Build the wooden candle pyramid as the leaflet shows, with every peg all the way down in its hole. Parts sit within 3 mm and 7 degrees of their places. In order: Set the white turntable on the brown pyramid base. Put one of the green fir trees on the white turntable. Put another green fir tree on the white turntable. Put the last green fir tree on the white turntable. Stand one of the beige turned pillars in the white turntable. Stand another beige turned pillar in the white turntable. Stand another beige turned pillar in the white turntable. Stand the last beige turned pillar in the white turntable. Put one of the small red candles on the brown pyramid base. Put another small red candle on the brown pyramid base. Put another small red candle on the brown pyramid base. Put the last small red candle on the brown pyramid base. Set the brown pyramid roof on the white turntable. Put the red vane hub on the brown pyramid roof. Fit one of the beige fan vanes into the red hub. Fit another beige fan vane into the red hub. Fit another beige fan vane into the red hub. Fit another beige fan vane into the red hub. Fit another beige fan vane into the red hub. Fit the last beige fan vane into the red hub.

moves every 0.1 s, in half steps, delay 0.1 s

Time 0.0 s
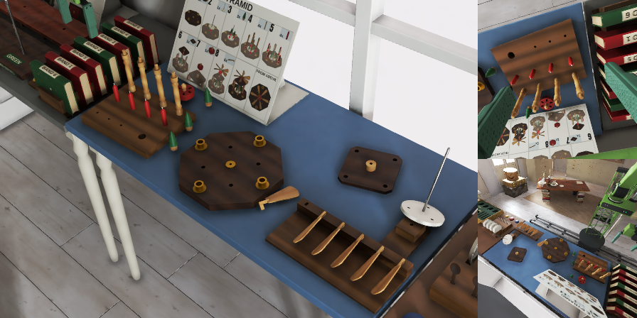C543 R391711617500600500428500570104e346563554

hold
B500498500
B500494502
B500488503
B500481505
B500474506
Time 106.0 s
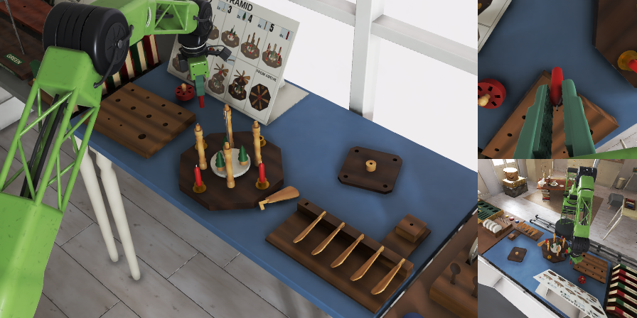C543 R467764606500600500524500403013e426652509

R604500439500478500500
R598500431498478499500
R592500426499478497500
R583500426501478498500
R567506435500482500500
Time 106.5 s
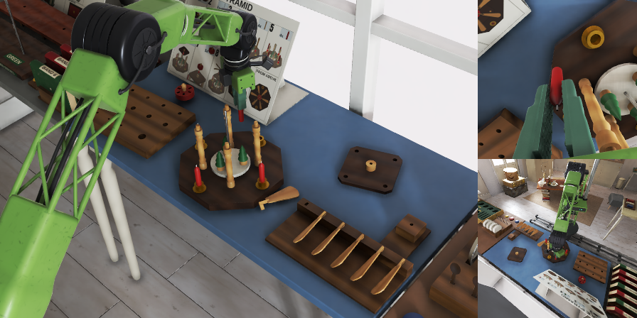C543 R493764588500600500543500410013e442649499

R551516450498488499500
R529524470498492499500
R511526488
R504520497
R503508499
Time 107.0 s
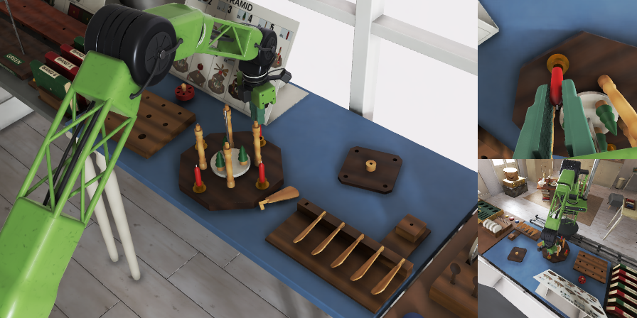C543 R502770579500600500551500414013e449647494

hold
hold
R499506502
R500510500
R500518500
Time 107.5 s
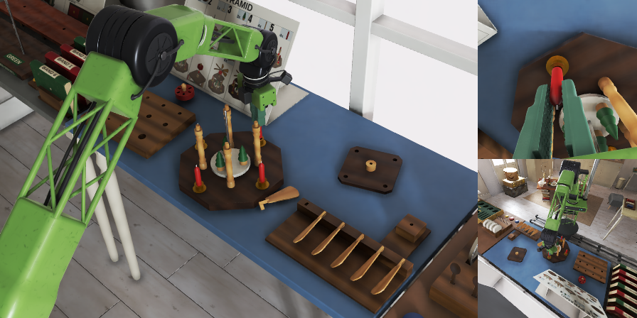C543 R503771579500600500551500414013e450648494

R500518500
R500520500
R500516500
R500510500
hold
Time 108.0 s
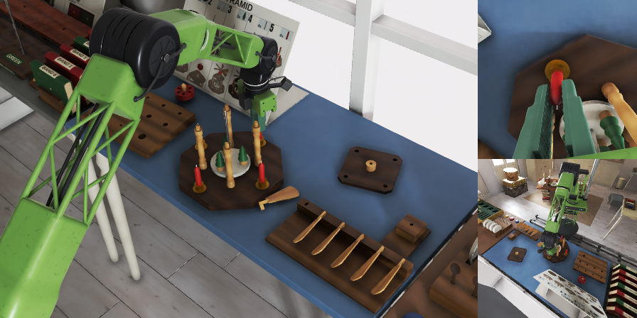C543 R503775578500600500551500414013e451650495

hold
R500504500500500500512
hold
hold
hold
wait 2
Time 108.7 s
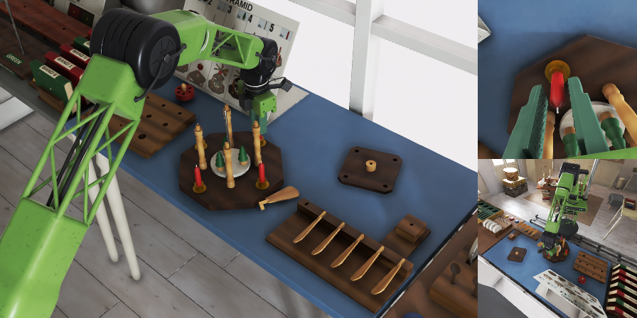C543 R503775578501600500551500414025e451650496

R500484500
R500466500
R500448500
R500446500
R500456500
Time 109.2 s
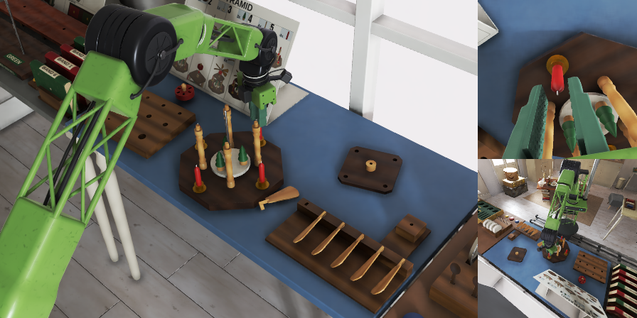C543 R503767579501600500551500414025e450647494

R500470500
R500486500
hold
hold
R500500500
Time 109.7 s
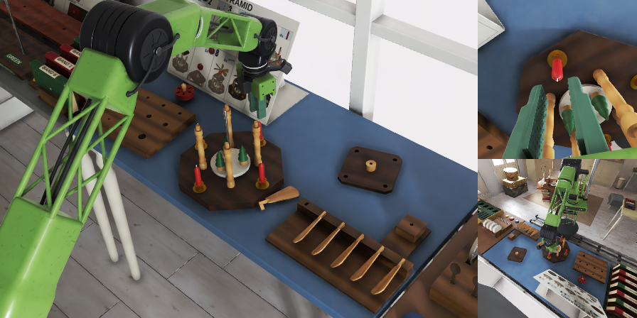C543 R503762578501600500551500414025e448644492

hold
B501503495
B505512482
B510524464
B513536449
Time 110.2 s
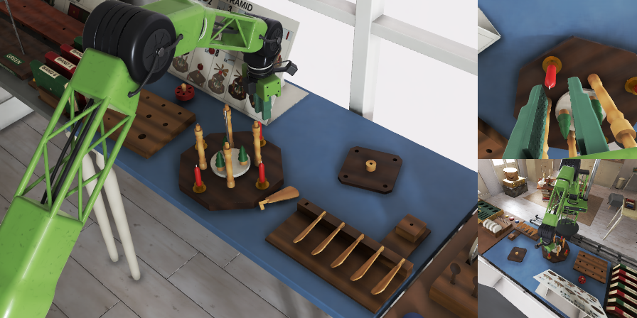C543 R508762576501600500548500412025e450644492

B514544440
B514545438
B511541443
B506532455
B503519473
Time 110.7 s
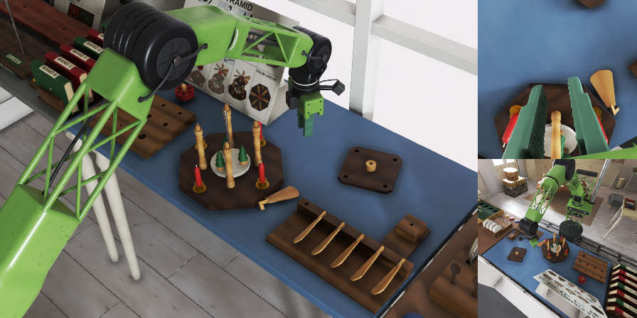C543 R533762557500600500528500404025e459644487

hold
hold
hold
hold
hold
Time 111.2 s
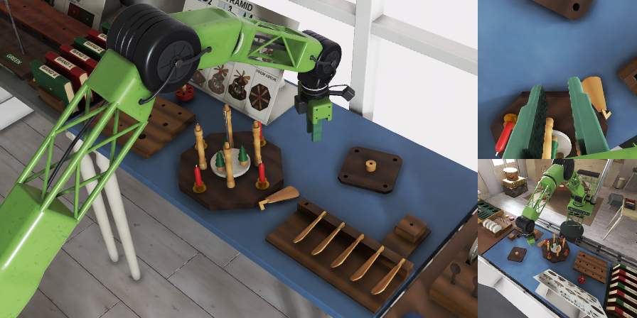C543 R536762554500600500526500403025e461644486

hold
R518510500500502500516
R541522499500504500500
R571538498500508500500
R587546497500510500500
R597554500500512500500
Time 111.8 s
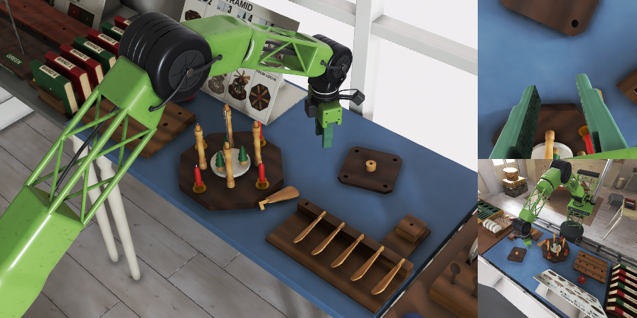C543 R545766554500600500522500403041e466651486

R598554498500512500500
R587546497500510500500
R572538499501508498500
R552528500501506498500
R534518499501504498500
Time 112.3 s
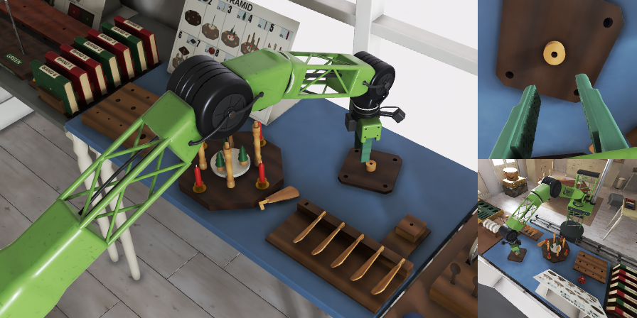C543 R568779553500600499513499401041e482675488

R516510499
hold
hold
R500500500
R502502501
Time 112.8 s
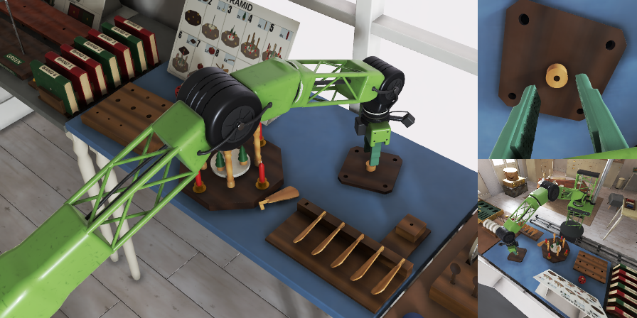C543 R573781553500600500511500401041e485680488

R502516501
R502532501502500501500
R502536501
R502532501
R500522500
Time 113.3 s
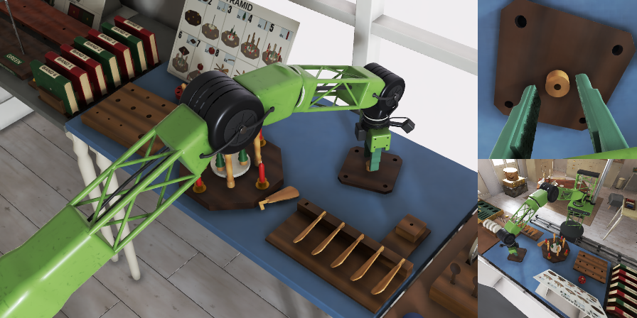C543 R573787553500600500511500401041e486683488

R500514500
hold
hold
R500500500500500500460
hold
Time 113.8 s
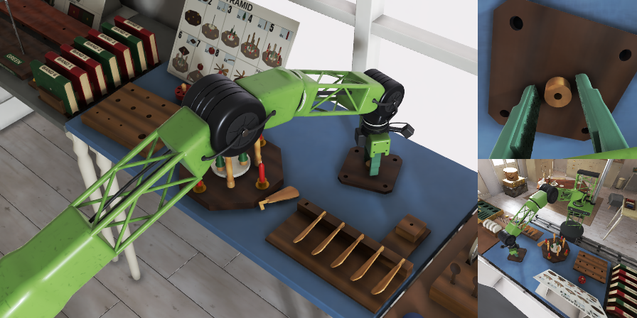C543 R573790553500600500511500401041e487685488

hold
hold
hold
hold
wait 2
R500476500
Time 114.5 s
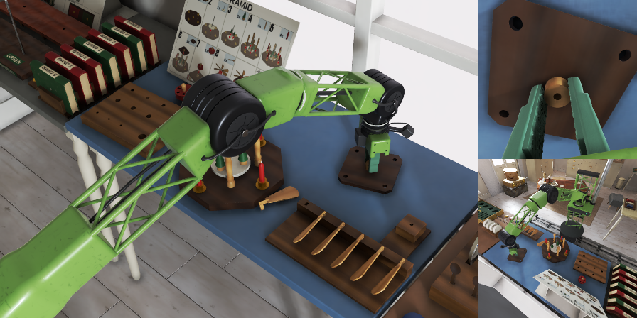C543 R573790553500600500511500401025e487685488

R496448500
R477418502500504500500
R456404502500506500500
R443396502500506500500
R437394504499506502500
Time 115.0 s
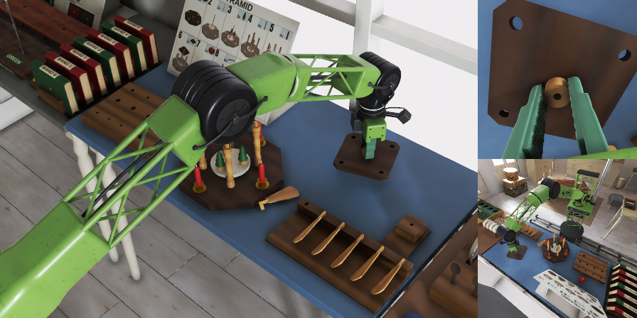C543 R569775553500600501509501400025e482673487

R433398504499506502500
R427400503499508502500
R417408504500510500500
R407422506500510500500
R398434506499512502500
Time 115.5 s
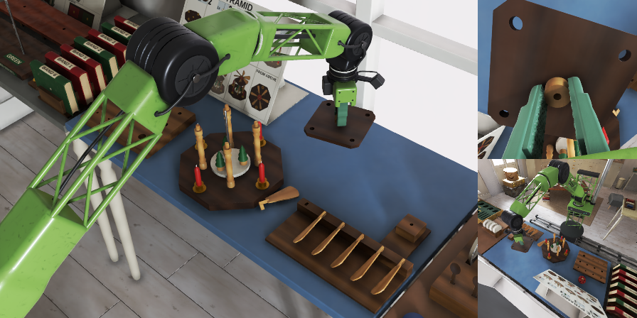C543 R550749554500600501502501400025e466648483

R392446505499512502500
R384460508499512502500
R380468506500514500500
R380478506500514500500
R377484507499514502500
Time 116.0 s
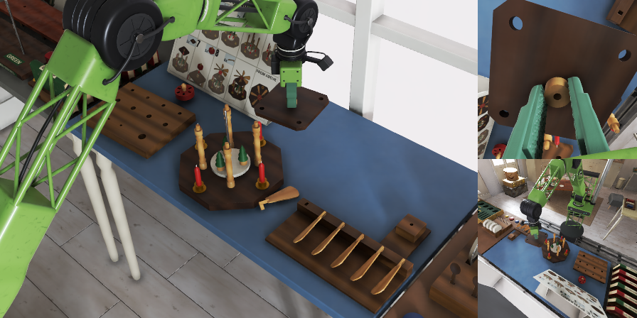C543 R520736556501600501490501401025e445626480

R379488508499514502500
R385490506499512502500
R402496503499510502500
R424506504499508502500
R455518504500506500500
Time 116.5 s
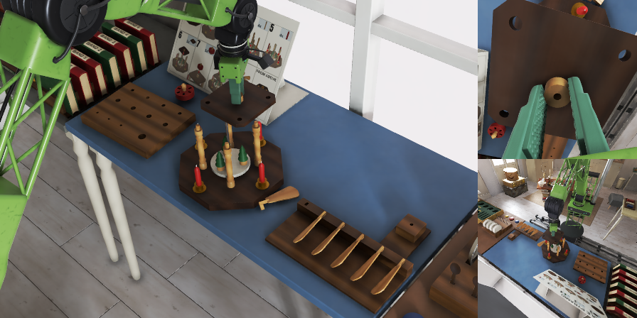C543 R489733558500600500478500402025e426614479

R480524503
R496520500
hold
hold
hold
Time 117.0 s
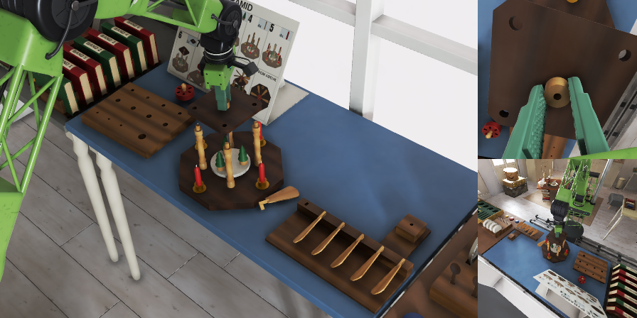C543 R483737558500600500476500403025e424613480

R503504499
R503508499499500502500
R503514499
R500514500
R500514500
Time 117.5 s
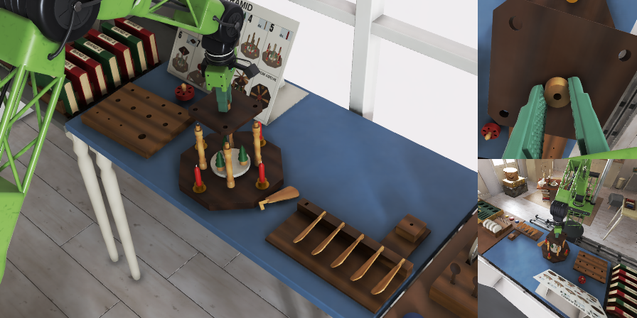C543 R483739558500600500476500403025e424614480

R500514500
hold
hold
hold
R500516500
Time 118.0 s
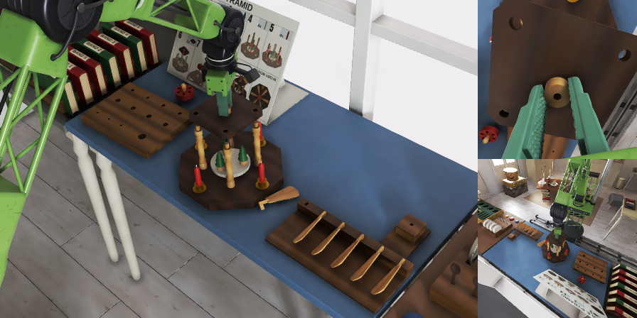C543 R483741558500600500476500403025e425615481

R500530500
R500532500
R500522500
R500518500
R500520500
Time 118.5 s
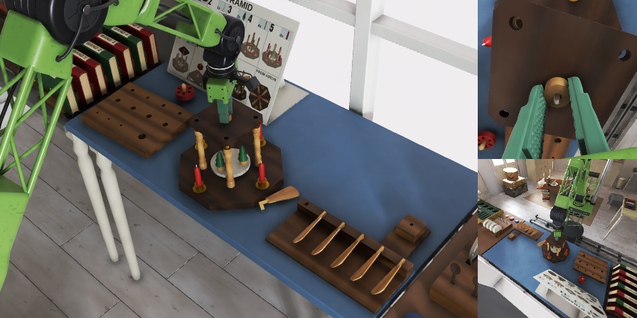C543 R483747558500600500476500403025e427617483

R500520500
R500518500
hold
hold
hold
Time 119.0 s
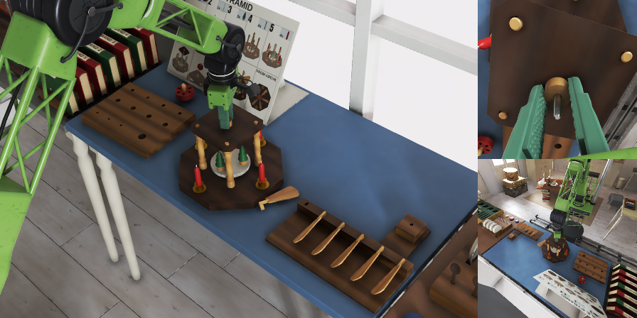C543 R483752558500600500476500403025e428619485

R500504500500500500511
hold
hold
hold
hold
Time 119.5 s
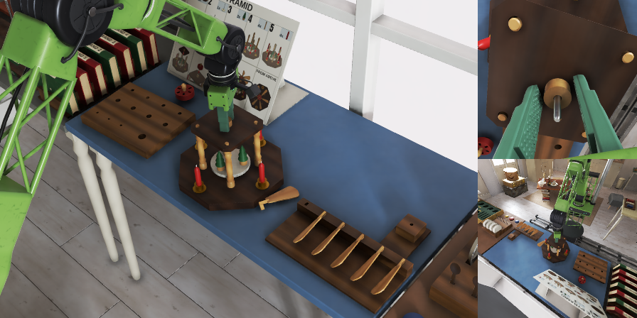C543 R483752558500600500476500403036e428619485

hold
R500478500
R499454502
R494434512
R486428531500500500492
R474430559
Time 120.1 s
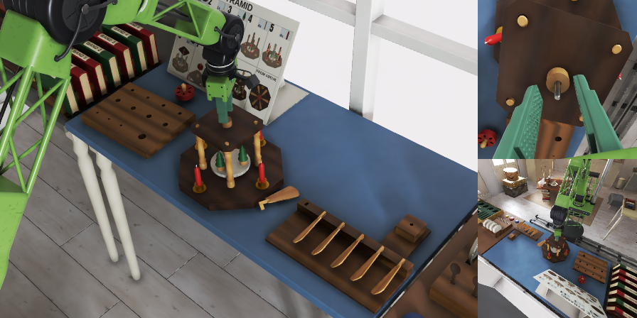C543 R483744559500600500476500403036e425616483

R464440583
R459452598
R457458601
R456468603
R457480606
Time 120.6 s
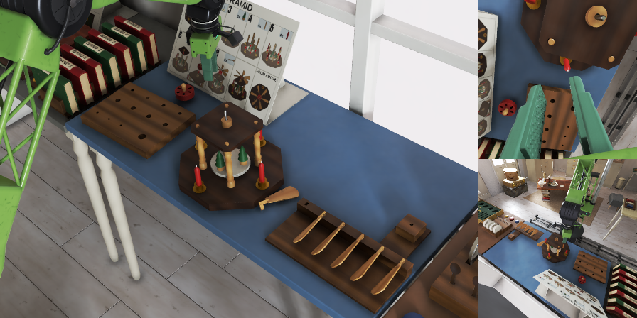C543 R474728581500600500476500403028e418618491

R456496608
R455512605
R458538600
R462560591
R465578581
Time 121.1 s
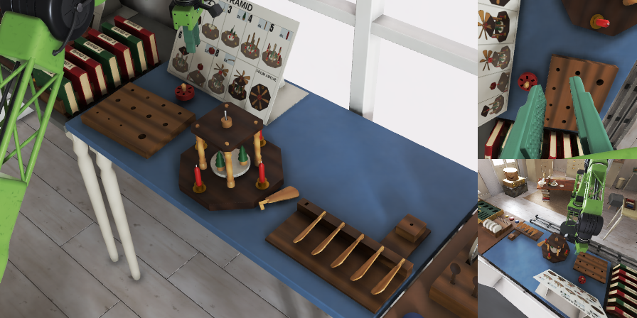C543 R462728609500600500476500403028e414633509

R467586573
R472592567
R474596563
R474598559
R477598553
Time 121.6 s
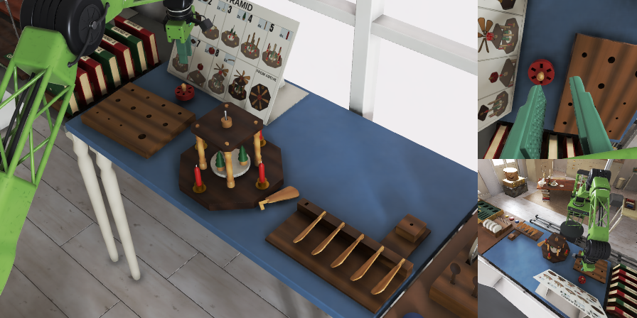C543 R454751628500600500476500403028e413653527

R481588546
R485574537
R489552526
R494534517
R495516509
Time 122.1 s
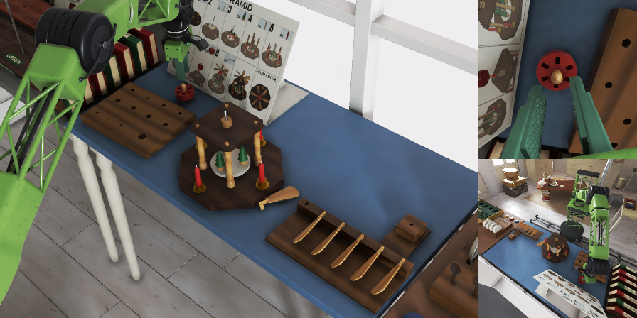C543 R450773640500600500476500403028e412671538

hold
hold
hold
hold
hold
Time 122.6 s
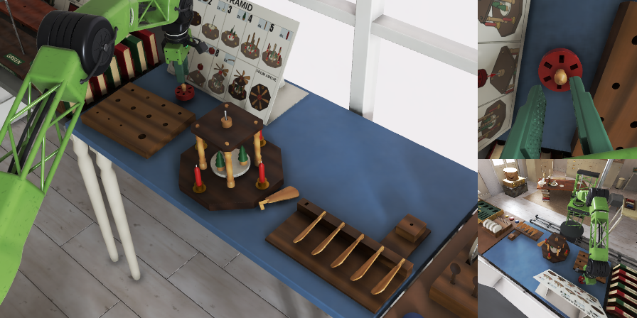C543 R449775641500600500476500403028e411673539

hold
R499500502
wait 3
R498516495
R497534492499500497500
R498540495
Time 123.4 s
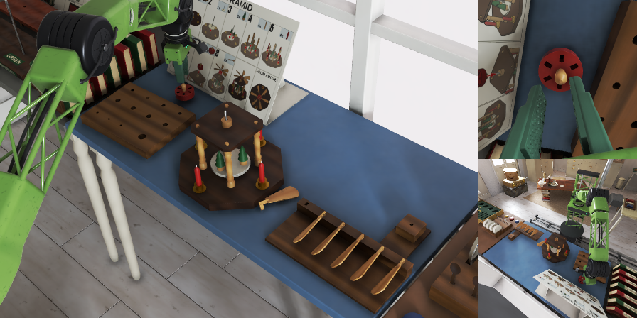C543 R449776640500600500476500403028e411673539

R499536497500500500500
R501526498
R500518500
hold
hold
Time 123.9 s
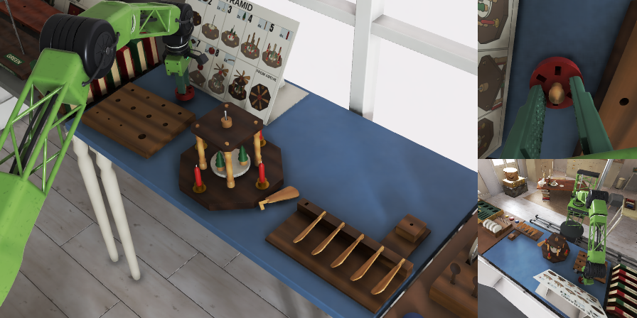C543 R449784640500600500476500403028e412676540

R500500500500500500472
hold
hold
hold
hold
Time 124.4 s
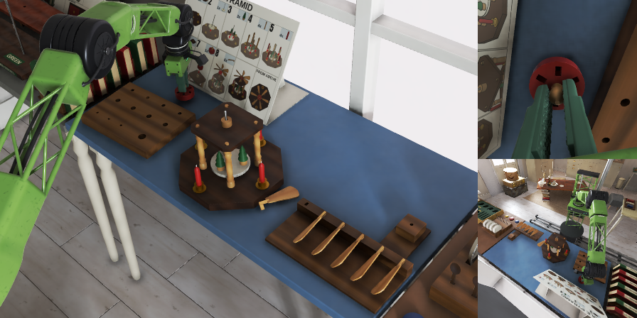C543 R448785640500600500476500403014e412676540

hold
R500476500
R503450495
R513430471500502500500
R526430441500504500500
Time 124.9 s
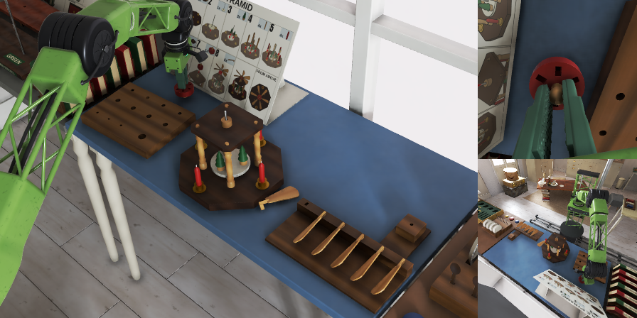C543 R449780639500600500476500403013e411673539

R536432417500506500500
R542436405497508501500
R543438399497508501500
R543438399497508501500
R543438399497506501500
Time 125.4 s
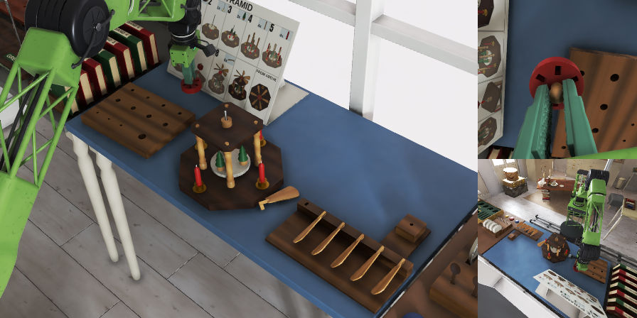C543 R458762618500600500470500405014e415649523

R545440399497506501500
R543438399498508499500
R543438399498508499500
R542440400497506501500
R544438401499506502500
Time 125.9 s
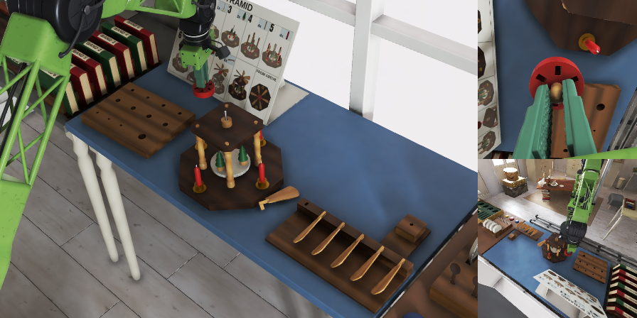C543 R469746591501600499464499407013e419628502

R542438400499508502500
R541442402498508499500
R538454414498506499500
R529468430497506501500
R520496456
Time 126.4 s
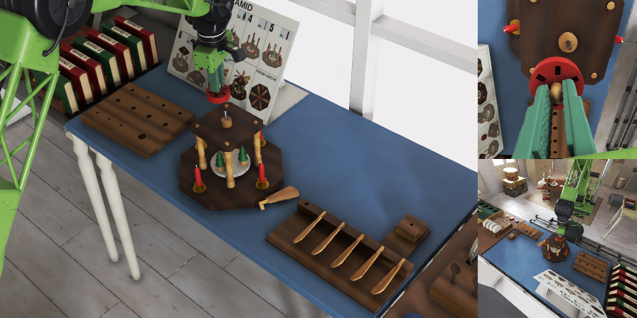C543 R480731565500600499458499409013e421613482

R508520480
R502522496
hold
hold
R503504499500498500500
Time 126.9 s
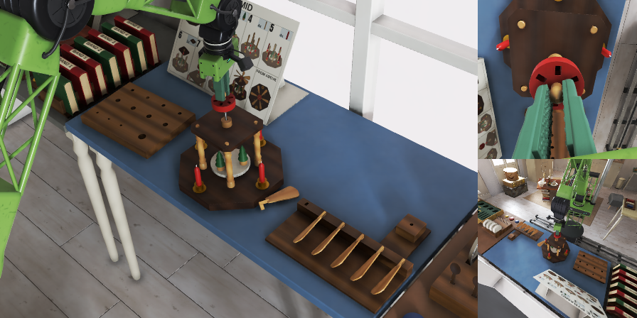C543 R482732559499600498457498410013e422612479

R505508498498496499500
R504514497
R501516498
R500518500
R500518500
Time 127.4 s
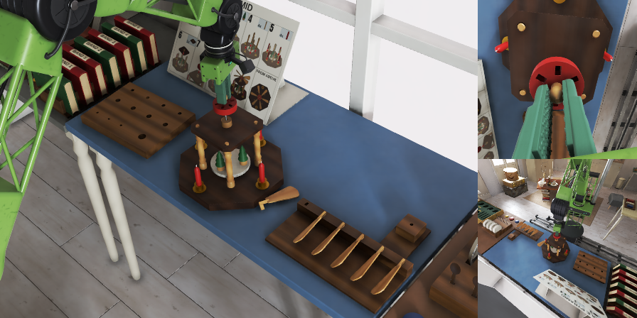C543 R483735558500600497458497409013e423613480

R500512500
hold
hold
R500504500500500500513
hold
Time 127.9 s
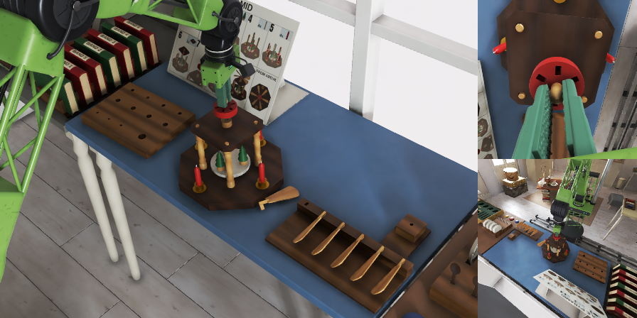C543 R483737558500600497458497409013e424614481

hold
hold
hold
hold
R500476500
R503454499500502500500
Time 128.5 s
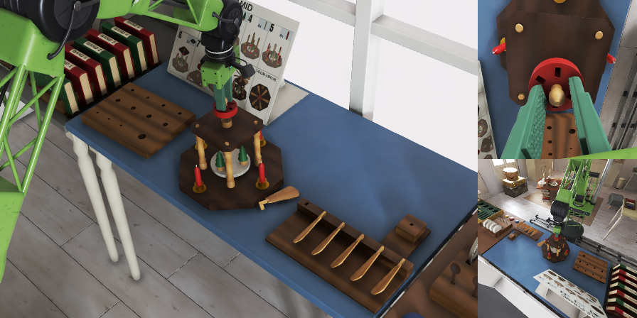C543 R483737558500600497458497409026e424614481

R513452489501514498500
R528472476500528500488
R546510458502546501500
R559548447502560501500
R566568442502566501500
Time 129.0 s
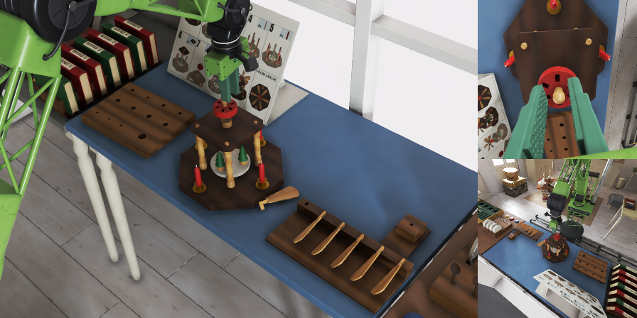C543 R489730553500600498441498420019e425611476

R567570440502568501500
R568566438502568501500
R567566440502568501500
R567568440501566498500
R565564439501566498500
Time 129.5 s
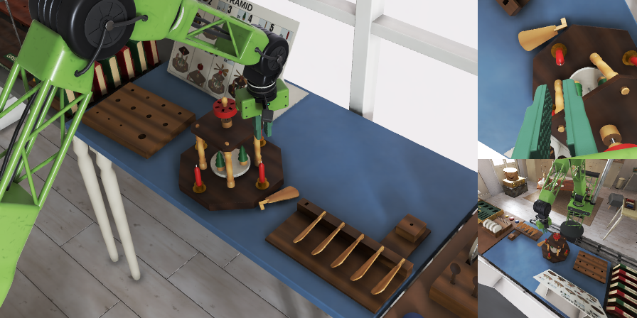C543 R507748537498600500405498470014e440617472

R567566440501568498500
R570566439501568498500
R568562438501566498500
R567562440502566496500
R560558445502562496500
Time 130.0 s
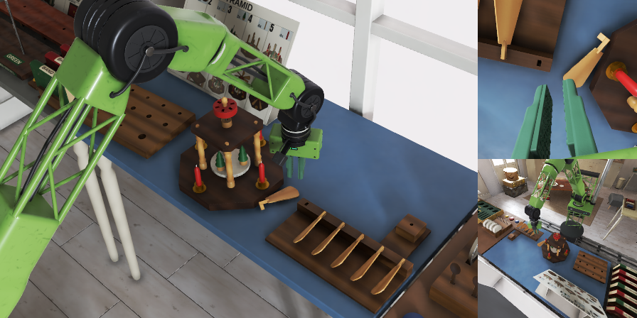C543 R525766520500600502405499532014e456626467

R552550450501554498500
R540536462501540498500
R528524476501526498500
R513510489500512500500
hold
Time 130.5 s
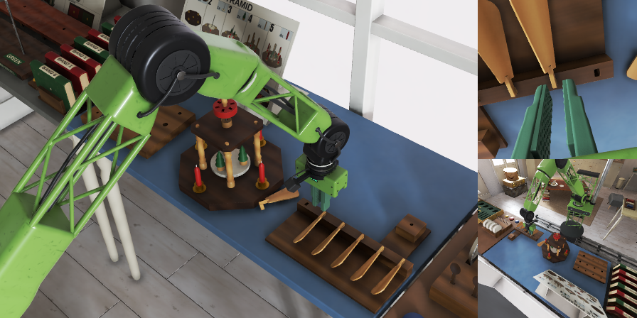C543 R537778509502600503428500570014e467633463

hold
hold
R501514503
R501528503499498497500
R502534501
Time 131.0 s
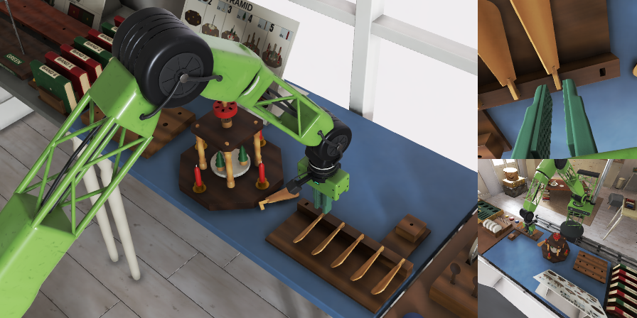C543 R538780509502600503429500570014e468634463

R500526500
R500518500
R500512500500498500500
hold
hold
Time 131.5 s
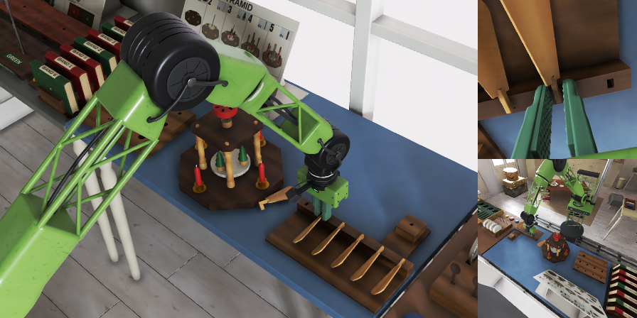C543 R538786509503600502428501569014e470637465

R500500500500500500486
hold
hold
hold
hold
